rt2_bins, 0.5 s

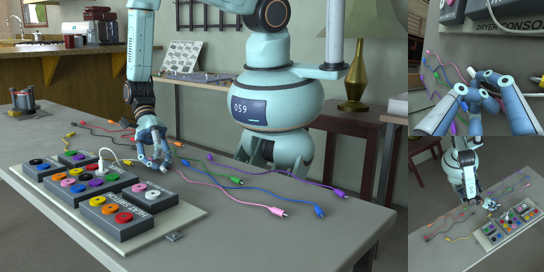R 431 12 726, 26 72 -65, -22 -61 -76, 15, tips 0 28 100, 9 2 144, -8 2 144. Base. Camera 977 730 1068, -67 -68 -28, -71 70 -1

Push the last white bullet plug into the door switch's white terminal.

0 130 130 155 107 122 152 255 128 128 128 128 128 128 128 128 128 128 128 128
